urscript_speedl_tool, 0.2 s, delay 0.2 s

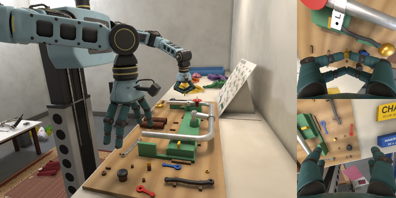R -59 199 438, -1 100 0, -54 0 -84, 112, tips 19 -66 131, 19 66 131, -19 66 131, -19 -66 131. L 195 272 1061, 1 100 8, -100 1 3, 6, tips 19 11 109, 19 -11 108, -19 -5 107, -19 6 107. Base. Camera 364, -2 26 96, 100 6 0

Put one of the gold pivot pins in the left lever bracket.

speedl(in_tool([0.000, 0.000, 0.000, 0.00, 0.00, 0.00]), a=5) # right
rq_move(0) # right
set_thumb([0.000, 0.000, 0.000]) # right
set_index([0.000, 0.000, 0.000]) # right
set_middle([0.000, 0.000, 0.000]) # right
set_ring([0.000, 0.000, 0.000]) # right
speedl(in_tool([0.066, 0.035, 0.004, -0.18, -0.05, -1.45]), a=5) # left
rq_move(255) # left
set_thumb([0.000, 0.000, 0.000]) # left
set_index([0.000, 0.000, 0.000]) # left
set_middle([0.000, 0.000, 0.000]) # left
set_ring([0.000, 0.000, 0.000]) # left
set_base([0.000, 0.000, 0.00])
